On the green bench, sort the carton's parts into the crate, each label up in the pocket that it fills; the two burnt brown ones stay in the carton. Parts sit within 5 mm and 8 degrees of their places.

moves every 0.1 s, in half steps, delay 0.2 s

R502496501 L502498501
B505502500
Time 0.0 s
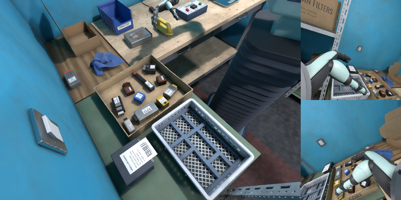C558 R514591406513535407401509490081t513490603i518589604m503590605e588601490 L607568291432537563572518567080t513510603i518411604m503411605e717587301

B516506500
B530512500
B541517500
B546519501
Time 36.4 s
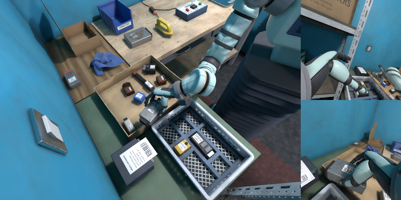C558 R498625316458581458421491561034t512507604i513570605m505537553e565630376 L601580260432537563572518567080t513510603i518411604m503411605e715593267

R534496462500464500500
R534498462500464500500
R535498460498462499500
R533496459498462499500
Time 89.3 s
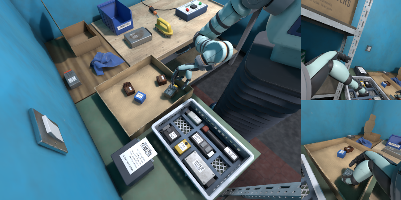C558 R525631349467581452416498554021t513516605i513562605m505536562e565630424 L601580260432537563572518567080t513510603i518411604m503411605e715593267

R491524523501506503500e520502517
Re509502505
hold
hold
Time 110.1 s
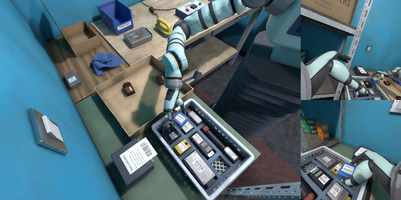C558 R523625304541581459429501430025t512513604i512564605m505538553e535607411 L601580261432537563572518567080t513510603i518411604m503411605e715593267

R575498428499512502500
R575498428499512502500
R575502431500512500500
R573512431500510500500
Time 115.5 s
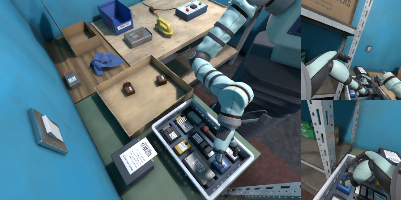C558 R555629271533580450418499443032t513508604i512569605m505537559e550620376 L601580260432537563572518567080t513510603i518411604m503411605e715593267

R502474508t500495500i500506500
R506434517t500489500i500511500
R512414535t500484500i500516499
R518418557t500485499i500515498
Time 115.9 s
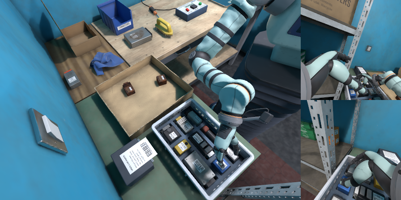C558 R555625272534580450418499443035t513507604i512572606m505537562e550620375 L601580260432537563572518567080t513510603i518411604m503411605e715593267

R524432574
R528450583e486500531
R525464580
R521474568
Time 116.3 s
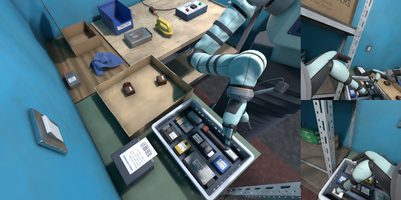C558 R560609285533580450417499444060t513491604i512589604m505537562e548619377 L601580260432537563572518567080t513510603i518411604m503411605e715593267

R513484545
R508492518
hold
hold
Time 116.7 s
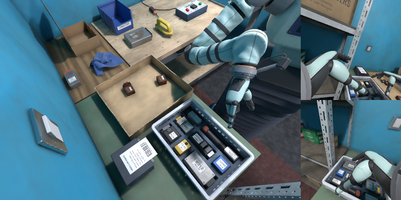C558 R563605297533580450418499443060t513490603i512589604m505537562e546619384 L601580261432537563572518567080t513510603i518411604m503411605e715593267

R501498503
hold
hold
R501498505
hold
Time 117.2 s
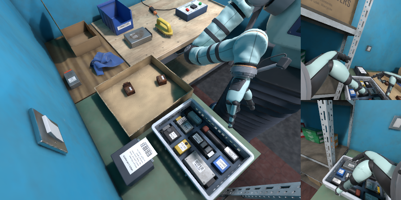C558 R563605297534580451418499443060t513490603i512589604m505537562e546619384 L601580260432537563572518567080t513510603i518411604m503411605e715593267

hold
hold
hold
hold
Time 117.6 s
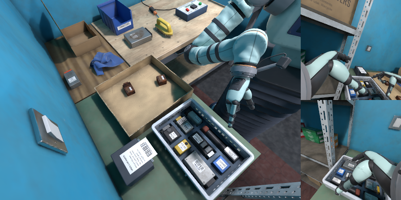C558 R564605297534580451418499443060t513490603i512589604m505537562e546619384 L601580260432537563572518567080t513510603i518411604m503411605e715593267

hold
hold
hold
hold
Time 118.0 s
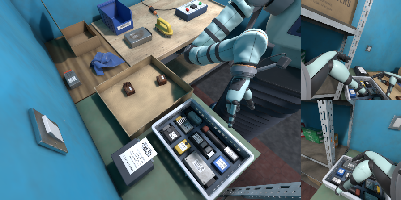C558 R564605297534580451418499443060t513490603i512589604m505537562e546619384 L601580260432537563572518567080t513510603i518411604m503411605e715593267

done
